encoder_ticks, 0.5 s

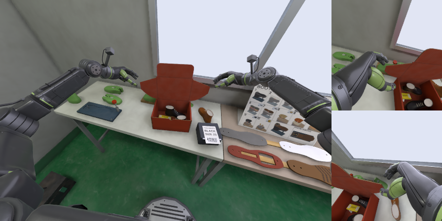R joints 85 41 -82 58 117 -40 25, 700 -199 271, 8 77 -64, 100 -9 0, 37, tips 15 21 124, 24 73 125, 6 72 125, -10 40 66, -21 39 60. L joints 76 56 -65 83 83 -46 58, 643 262 288, 21 -69 -69, -95 -30 2, 71, tips 15 -4 125, 24 -90 125, 6 -90 125, -10 -40 66, -21 -39 59. Torso joints 436. Base. Camera 104 12 608, 70 10 -70, 14 -99 0
3018,2516,1115,2708,3379,1597,2327,37,15,21,124,24,73,125,6,72,125,-10,40,66,-21,39,60,2916,2691,1304,2996,2997,1523,2704,71,15,-4,125,24,-90,125,6,-90,125,-10,-40,66,-21,-39,59,436,0,0,2048

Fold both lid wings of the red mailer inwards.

3019,2518,1114,2714,3377,1599,2331,37,15,21,124,24,73,125,6,73,125,-10,40,66,-21,39,60,2902,2534,1401,2632,3255,1440,2242,71,15,-4,125,24,-91,125,6,-91,125,-10,-40,66,-21,-40,59,436,0,0,2048
